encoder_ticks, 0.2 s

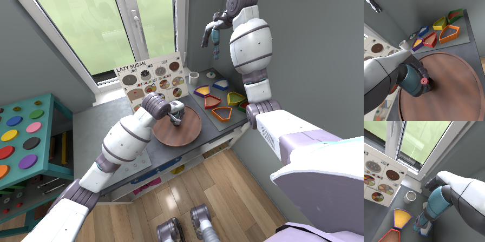R joints 68 32 -1 96 33 -99 4, 808 -437 324, -1 0 -100, 100 0 -1, 119, tips 21 -14 152, 30 130 154, 6 130 155. L joints 60 17 -55 114 29 -80 14, 581 -144 91, 1 2 -100, -63 78 1, 17, tips 22 -37 153, 34 -72 154, 9 -75 154. Torso joints 436. Base. Head -22 56. Camera 202 -25 673, 51 -20 -83, -37 -93 0
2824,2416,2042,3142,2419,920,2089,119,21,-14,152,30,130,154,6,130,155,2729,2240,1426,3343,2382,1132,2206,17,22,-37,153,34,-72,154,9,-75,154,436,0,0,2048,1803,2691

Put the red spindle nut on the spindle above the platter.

2825,2416,2042,3141,2419,921,2089,119,21,-14,152,30,130,154,6,130,155,2799,2273,1405,3270,2663,1205,1890,2,22,-51,149,32,-66,152,9,-68,152,436,0,0,2048,1805,2691
